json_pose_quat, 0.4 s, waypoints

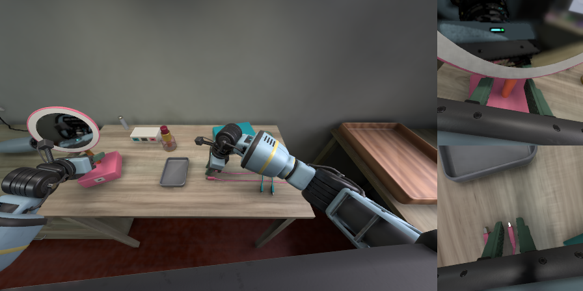R 532 5 15, 4 37 -93, 99 -10 0, 22. L 584 449 91, 85 2 -52, 2 -100 -1, 50. Base. Head -5 47. Camera 181 -8 535, 68 -6 -73, -9 -100 0
{"right": {"position": [0.532, 0.005, 0.015], "rotation": [0.127, -0.730, -0.657, -0.141], "gripper": 0.022}, "left": {"position": [0.584, 0.449, 0.091], "rotation": [0.008, -0.873, -0.006, -0.488], "gripper": 0.050}, "base": [0.000, 0.000, 0.000], "head": [-0.088, 0.819]}

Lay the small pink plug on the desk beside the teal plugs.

{"right": {"position": [0.528, 0.007, 0.020], "rotation": [0.130, -0.725, -0.662, -0.141], "gripper": 0.000}, "left": {"position": [0.585, 0.450, 0.090], "rotation": [0.004, -0.875, -0.009, -0.483], "gripper": 0.003}}
